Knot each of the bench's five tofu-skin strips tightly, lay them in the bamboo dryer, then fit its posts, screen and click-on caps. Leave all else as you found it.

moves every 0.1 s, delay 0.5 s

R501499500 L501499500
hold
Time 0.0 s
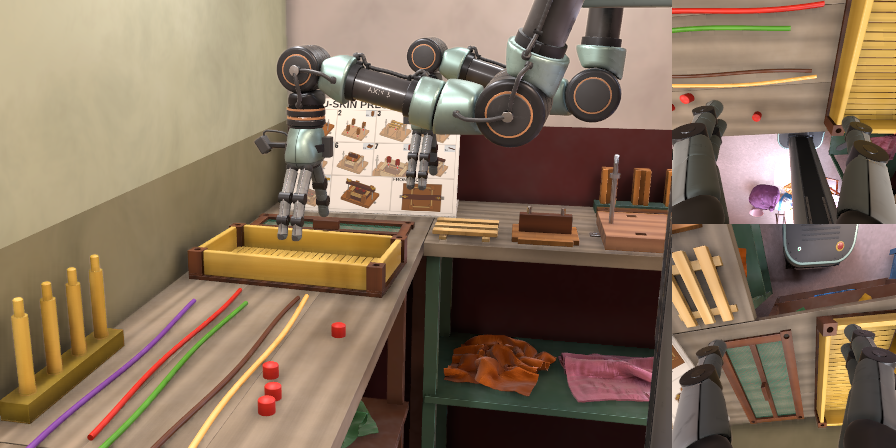C516 R543580642500600500467500405126t500425646i512574647m488574647e617538615 L488580555500600500533500595126t500575645i512426647m488426647e562533528

L501499499
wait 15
R501498499t500501500i500499500m500499500 L501498500t500499500i500501500m500501500
R501492499t500509500i500491500m500491500 L501492500502500499500t500491500i500509500m500509500
R501485499501500501500t500512500i500488500m500488500 L501485499503500498500t500488500i500512500m500512500
R501478499502500503500t500511500i500489500m500489500 L500478499503500499500t500489500i500511500m500511500
R502474499502500504500t500508499i500490499m500490499 L501474499t500492500i500511500m500511500
R502476500502500505500t500506500i500489500m500489500 L501475499502500501500t500493500i500511500m500511500
R502481500503500505500t500506500i500489500m500489500 L501480500503500502500t500494500i500511500m500511500
R501489500t500506500i500488500m500488500 L501489500t500494500i500511500m500511500
R500496499501500501500t500507500i500489496m500489496 Lt500494499i500511496m500511496
Rt500508499i500489491m500489491 L501499499t500493499i500511492m500511492
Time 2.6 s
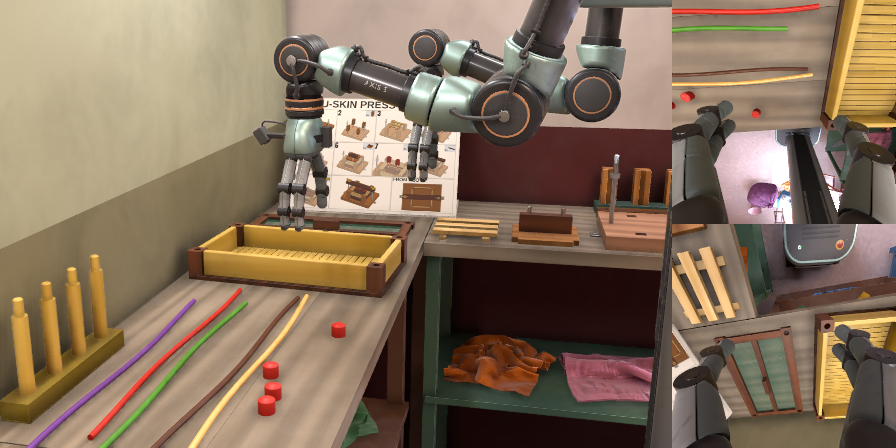C516 R543575642498600501468501405109t500436646i512562647m488562647e616538614 L488575555502600503532497595109t500564646i512438647m488438647e561533527

Rt500508500i500487485m500487485 Lt500492500i500513486m500513486
Rt500509497i500488488m500488488 L501499500t500491497i500512487m500512487
Rt500509493i500489492m500489492 Lt500491494i500511492m500511492
Rt500509490i500492497m500492497 Lt500491490i500509496m500509496
R502500500t500513487i500496499m500496499 L501500500t500487487i500504499m500504499
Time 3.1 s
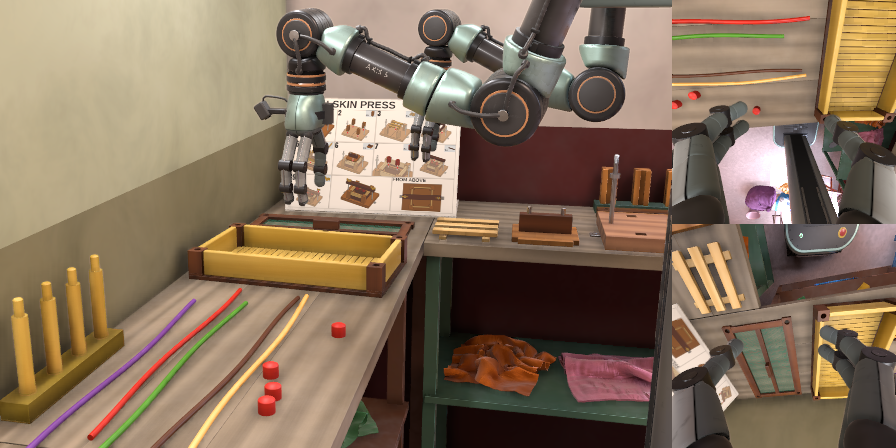C516 R544567642492600505467502405082t500446646i512545646m488545646e617538612 L488567555500600506533494594083t500554646i512454646m488454646e560533527

R501504500t500511490i500497500m500497500e500505501 L501504500t500489490i500503500m500503500e500505500
R501511499t500509494e499512501 L501511499t500492494i500502500m500502500e500512499
R501517499t500506498e499518500 L501517499t500494498e500519499
R501523499t500497503i500497499m500497499e501521501 L500522499t500502503e500521499
R501526500t500500501i500499500m500499500e502522501 L501526500t500504503e501522499
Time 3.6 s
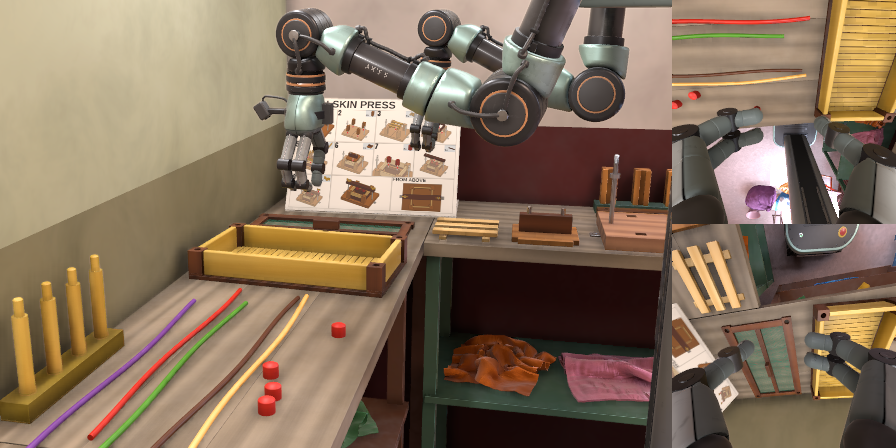C516 R543567642492600505467502405050t500460639i512527631m488527631e617538611 L488567555500600506533494594050t500540640i512473631m488473631e560533527

R501524500t500502499e501522501 L501524500t500497499e501522499
R501520500t500504498i500501500m500501500e499522501 L501521500e500522500
R500520499i500501500m500501500e499521500 L501520500e500521500
R500520499e499521500 L501520499e500521500
R501519499e499521501 L501519499e500520500
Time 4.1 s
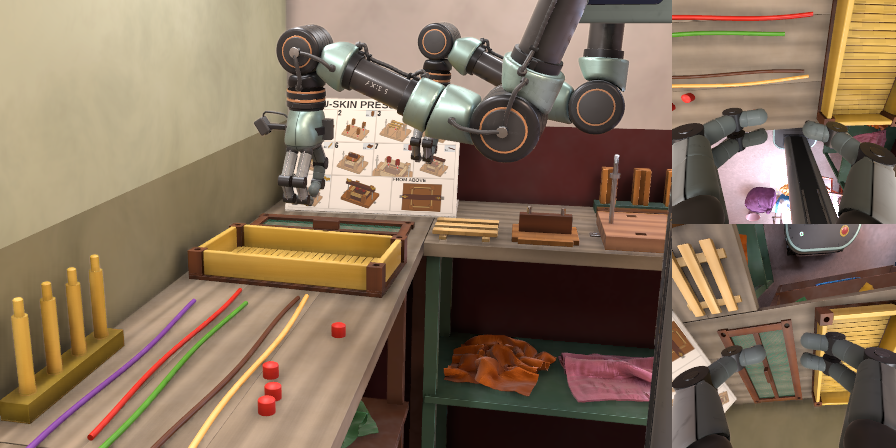C516 R544575642492600504467502405034t500472630i512524631m488524631e617544611 L488574555500600506533494594035t500528630i512476631m488476631e560539527

R501519500e499521501 L501519499e499521500
R501520500e500521501 L501520500e500521500
R501519500e499520501 L501519500e500520500
R501518500e499521501 L501518500e499520500
R501513499e497521501 L501513500e498520501
